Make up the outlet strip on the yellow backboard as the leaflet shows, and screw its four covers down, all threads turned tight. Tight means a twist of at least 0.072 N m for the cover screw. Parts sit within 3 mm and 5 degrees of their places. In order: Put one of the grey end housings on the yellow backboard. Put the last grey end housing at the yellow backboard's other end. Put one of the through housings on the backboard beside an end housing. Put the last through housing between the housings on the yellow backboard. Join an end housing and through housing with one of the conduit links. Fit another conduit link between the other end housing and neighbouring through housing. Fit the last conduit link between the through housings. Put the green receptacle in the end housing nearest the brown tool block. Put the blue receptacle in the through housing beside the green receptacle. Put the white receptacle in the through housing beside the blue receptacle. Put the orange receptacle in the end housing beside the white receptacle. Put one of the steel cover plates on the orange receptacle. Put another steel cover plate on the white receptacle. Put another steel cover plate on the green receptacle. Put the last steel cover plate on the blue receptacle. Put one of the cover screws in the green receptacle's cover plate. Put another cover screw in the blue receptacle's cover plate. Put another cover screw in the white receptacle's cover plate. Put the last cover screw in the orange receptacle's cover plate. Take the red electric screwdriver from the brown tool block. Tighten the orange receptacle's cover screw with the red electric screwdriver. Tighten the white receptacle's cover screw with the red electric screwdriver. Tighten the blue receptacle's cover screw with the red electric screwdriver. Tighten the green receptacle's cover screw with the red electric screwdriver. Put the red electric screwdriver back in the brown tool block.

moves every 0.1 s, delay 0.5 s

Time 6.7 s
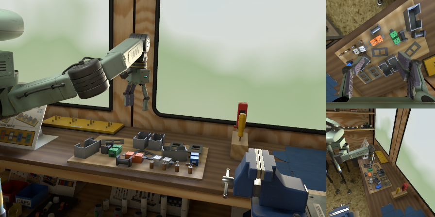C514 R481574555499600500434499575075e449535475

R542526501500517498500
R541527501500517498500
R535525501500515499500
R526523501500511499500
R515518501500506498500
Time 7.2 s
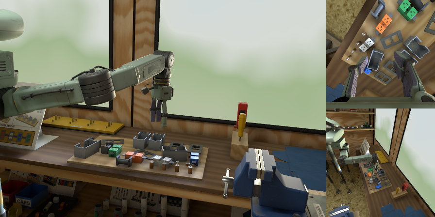C514 R505589555499600500462500592068e453543484

R506514501
R501508501
R500504500
R500502500501500500500
hold
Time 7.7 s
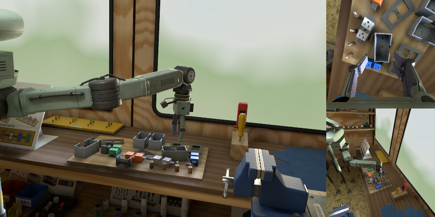C514 R523602555499600499487500599068e456550495

hold
hold
R500496502500501500500
R501492503
R501494503499501500500
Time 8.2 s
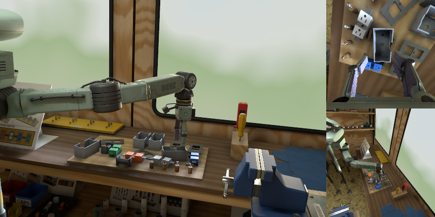C514 R523606555500600500488500599068e456551494

R501500503
R500505502
R500506500
R500504499
R500503500
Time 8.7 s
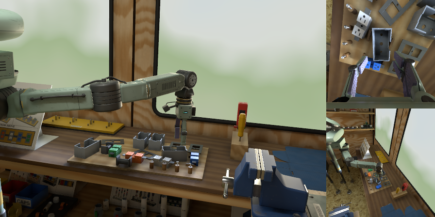C514 R524604556500600500489500599068e456550496

hold
R500502500
hold
hold
hold
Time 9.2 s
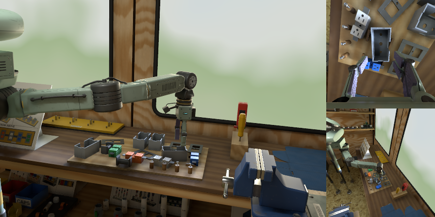C514 R524606556500600499489501599068e456551497

R493499501500498500493
R484499501500495500500
R471498502500491500500
R460497503500487500500
R453497504500485500500
R449497504500484501500
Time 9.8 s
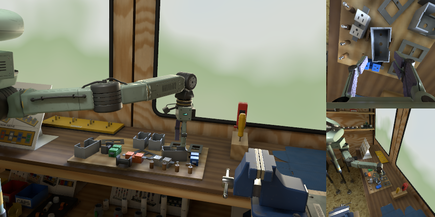C514 R524606556500600499489501599068e456551496

R448497504500484501500
R449497504500484501500
R450497504500484502500
R449497505500484502500
R449497505500484501500
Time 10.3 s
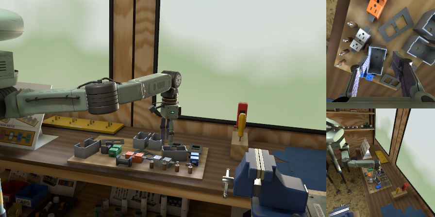C514 R507605558501600499471501596061e454549484

R449497504500485501500
R448497504500484501500
R449497505500484501500
R449497505500484501500
R449498504500484501500
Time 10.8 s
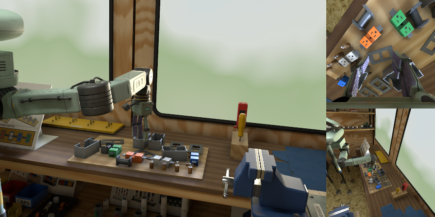C514 R476604561501600500441501581061e451547474

R451498504500484501500
R454498505500485501500
R464501504500489501500
R473504503500492501500
R486508501500496501500
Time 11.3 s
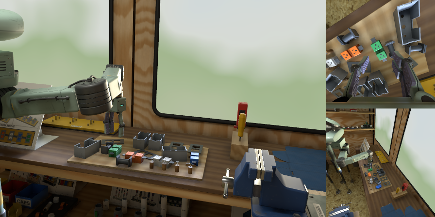C514 R449602564501600500420501560061e451546474

R495510500
R500508500
R500504500
R500502500
R500502500
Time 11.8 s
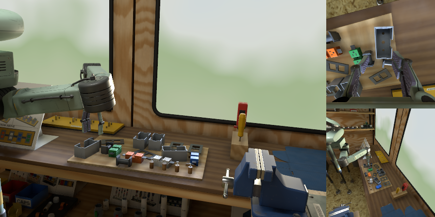C514 R429603566501600500409501541061e453546479

hold
hold
hold
R500503501500499500507
R500508501
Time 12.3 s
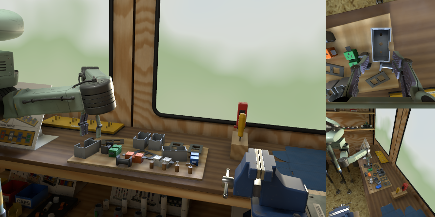C514 R428606566500600500409500541061e453548479

R500511501
R499512501
R499513500
R500512500
R500508500
hold
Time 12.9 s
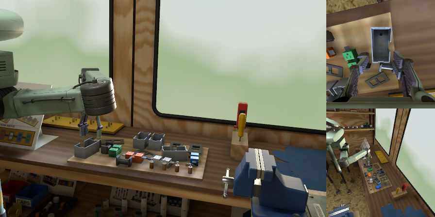C514 R428609567500600500409500540068e453549480

hold
R500500500500499500476
hold
R500500500500500500500
hold
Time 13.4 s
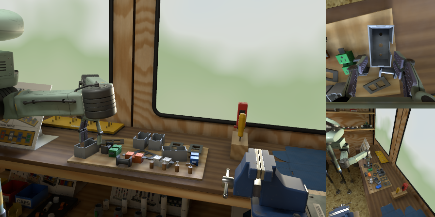C514 R428614567500600500409500540068e454551480

hold
hold
hold
hold
hold
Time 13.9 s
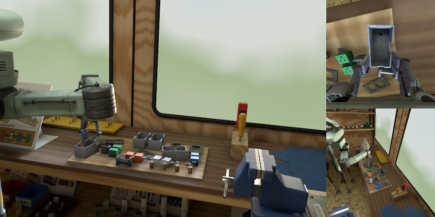C514 R428614567500600500408500540053e454551480

hold
R501492500
R501483500
R500473500
R499468500
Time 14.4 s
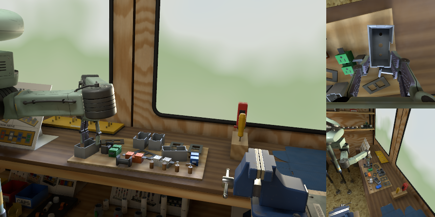C514 R428614567500600500408500540053e454551480

R500473500
R500483500
R500493500
hold
hold
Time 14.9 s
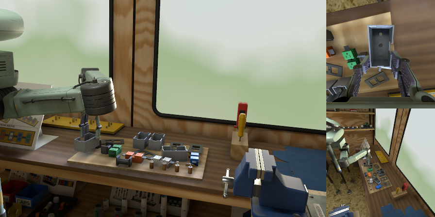C514 R428603567500600501408500540053e453546480

R498500506500504500500
R495500512500509500500
R492500518500514500500
R490499523500517500500
R490499525500518500500
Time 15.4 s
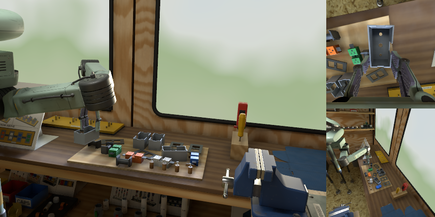C514 R428599567500600500408500540053e453544480

R490499525500519500500
R489499524500518500500
R490499524501518500500
R490500524501518500500
R490499525501518500500
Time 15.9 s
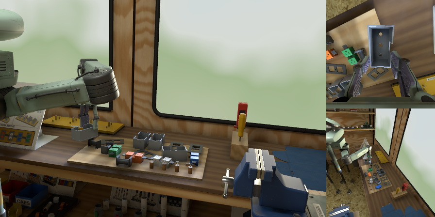C514 R424599577500600500422500562053e454540492

R490499525500518500500
R490500524500518500500
R489499525501519500500
R489499524501518500500
R489499523500518500500
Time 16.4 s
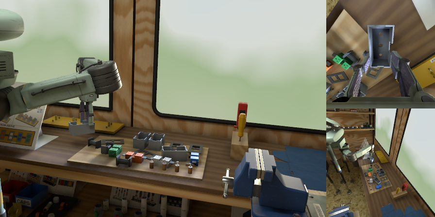C514 R419599591500600500448500586053e453536507

R488500523500518500500e490491525
R487500522501518500500e492497523
R487499523501518500500e495509524
R487499522500518500500e495511524
R486500521500518500500
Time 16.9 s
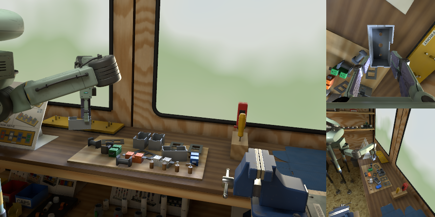C514 R414598604500600500481500598053e450533522

R485500520500518500500
R485499520501518500500
R484499521501519500500
R484500519500518500500
R483499519500518500500
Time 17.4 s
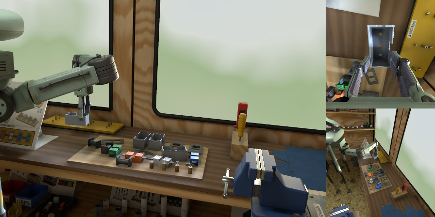C514 R407598617500600500515500599053e446534536

R483499518501518500500
R482500517501518500500
R481500517501518500500
R480500517500518500500
R480500517500518500500
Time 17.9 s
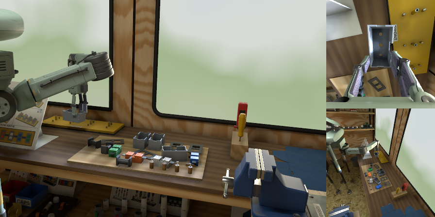C514 R398598628500600499548500587053e439532548

R480499516501518500500
R479499515501518500500
R478499515500518500500
R478500515500518500500
R479500515501518500500
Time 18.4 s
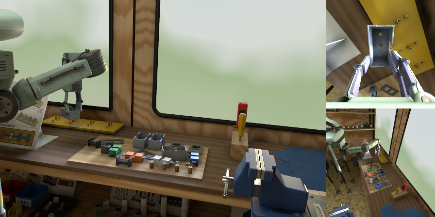C514 R388598638500600499576500565053e431532559

R478500515501518500500
R477499515500518500500
R477500515500519500500
R478500515501519500500
R479500515501518500500
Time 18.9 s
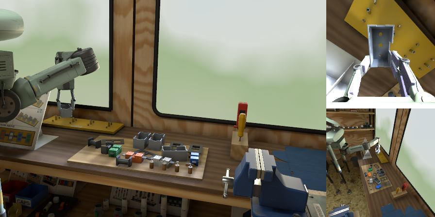C514 R377598646500600500593500536053e421531568

R479500515501518500500
R478500515501518500500
R480503514500516500500
R483507511500513500500
R491510506501508500500
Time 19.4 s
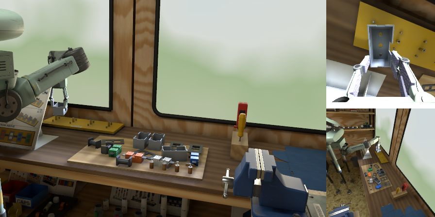C514 R365598655500600499600500501053e409532576

R497511502
R500508500
R500504500
R500502500
hold
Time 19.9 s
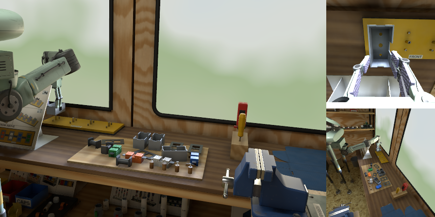C514 R356601661500600500597500475053e399535582

hold
hold
hold
hold
hold
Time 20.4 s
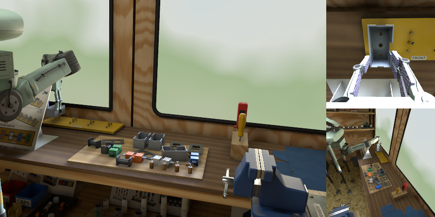C514 R356604661500600500597500475053e399536582

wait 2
R500500502500499500500
R499501504500499501500
R499503503
R500505501
R501507500
R500510500
R500512500
R500512500
R500509500
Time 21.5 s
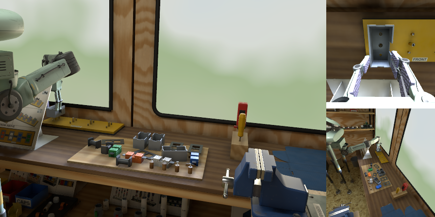C514 R355605662499600500597501476053e399537583

R500506500
hold
hold
R500501500499499500512
hold
